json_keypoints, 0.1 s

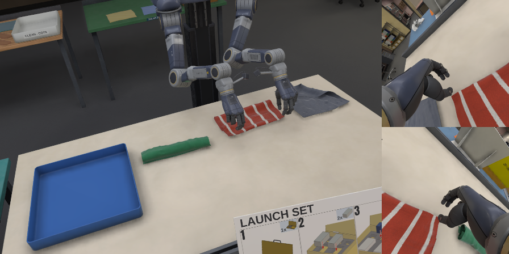R 642 -106 72, 0 0 -100, 100 3 0, 28, tips 15 25 124, 24 68 125, 6 69 125, -10 40 66, -21 39 59. L 636 121 73, 1 0 -100, -100 -3 -1, 29, tips 15 -25 124, 24 -68 125, 6 -69 125, -10 -40 66, -21 -39 60. Base. Camera 1659 -556 916, -77 19 -60, 31 95 -10
{"right": {"points": [642.7, -105.4, 191.8, 618.2, -106.3, 71.9, 666.6, -104.8, 71.8], "thumb": [15.0, 24.9, 124.5], "index": [23.9, 68.2, 125.4], "middle": [6.3, 68.5, 125.1], "ring": [-9.8, 40.1, 65.9], "little": [-21.1, 38.7, 59.3]}, "left": {"points": [635.5, 120.9, 193.1, 611.9, 120.6, 72.9, 660.7, 122.1, 73.2], "thumb": [15.4, -24.7, 124.2], "index": [24.0, -68.4, 125.1], "middle": [6.1, -68.6, 125.0], "ring": [-9.7, -40.0, 66.0], "little": [-21.1, -39.0, 59.6]}, "base": [0.0, 0.0, 0.000]}

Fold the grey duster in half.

{"right": {"points": [645.1, -105.2, 191.7, 620.6, -106.0, 71.8, 668.8, -104.6, 71.7], "thumb": [15.0, 25.0, 124.5], "index": [23.9, 68.9, 125.2], "middle": [6.4, 68.4, 125.1], "ring": [-9.8, 40.0, 65.6], "little": [-20.8, 38.7, 59.3]}, "left": {"points": [637.2, 121.2, 191.8, 613.1, 120.9, 71.7, 661.9, 122.4, 71.9], "thumb": [15.4, -24.2, 123.7], "index": [24.1, -68.5, 125.1], "middle": [6.0, -68.7, 125.1], "ring": [-9.8, -40.0, 65.7], "little": [-20.9, -39.0, 59.6]}, "base": [0.1, -0.2, 0.000]}
